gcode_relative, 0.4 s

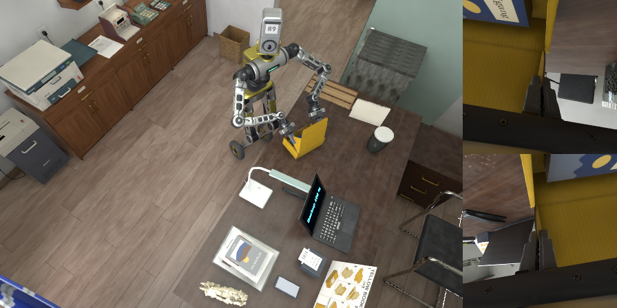R 539 -115 906, 84 5 -55, -8 100 -3, 2. L 554 123 906, 82 -16 -54, 21 98 3, 2. Base. Camera 1159 -1085 2540, -42 29 -86, 58 82 0

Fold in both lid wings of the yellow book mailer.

T1 G91 G1 X-14.5 Y11.4 Z-21.6 A4.2 B-15.4 C-11.1 S0.0
T2 G91 G1 X-15.7 Y-9.5 Z-20.3 A-5.7 B-14.7 C11.2 S0.1
